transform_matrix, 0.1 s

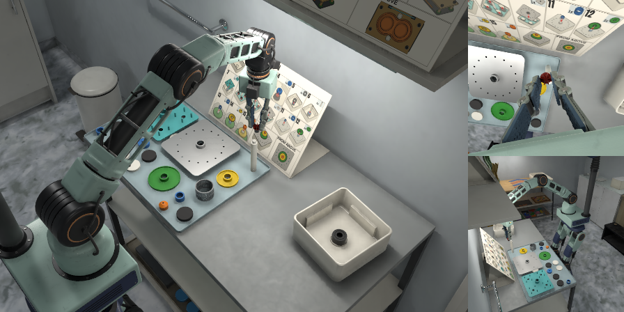R 659 94 194, 1 0 -100, 43 -90 0, 22. Base. Camera -137 -694 1205, 46 52 -72, 74 -67 -1
matrix: 0.903 0.430 0.006 0.659 0.430 -0.903 -0.002 0.094 0.004 0.005 -1.000 0.194; gripper: 0.022
base: 0.000 0.000 0.000

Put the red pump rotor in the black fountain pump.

matrix: 0.938 0.347 0.001 0.655 0.347 -0.938 0.000 0.043 0.001 0.001 -1.000 0.206; gripper: 0.013
